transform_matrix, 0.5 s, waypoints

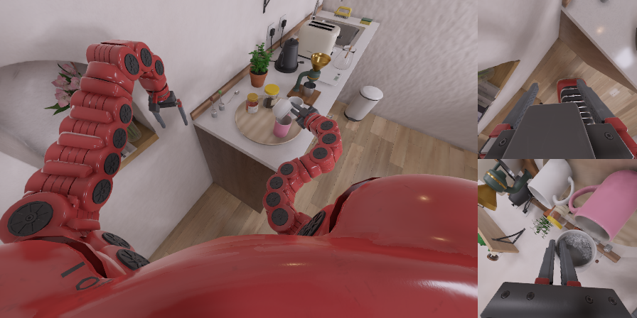R 680 -348 169, 95 17 -28, -30 77 -57, 9. L 655 169 177, 0 0 -100, 0 -100 0, 80. Camera 152 -12 668, 50 -9 -86, -17 -98 0
right matrix: -0.117 -0.299 0.947 0.680 -0.618 0.769 0.167 -0.348 -0.778 -0.565 -0.275 0.169; gripper: 0.009
left matrix: 1.000 0.000 -0.002 0.655 0.000 -1.000 0.001 0.169 -0.002 -0.001 -1.000 0.177; gripper: 0.080

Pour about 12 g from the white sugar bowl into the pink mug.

right matrix: -0.104 -0.288 0.952 0.679 -0.601 0.781 0.171 -0.349 -0.792 -0.554 -0.255 0.168; gripper: 0.000
left matrix: 1.000 0.000 -0.002 0.655 0.000 -1.000 0.002 0.169 -0.002 -0.002 -1.000 0.177
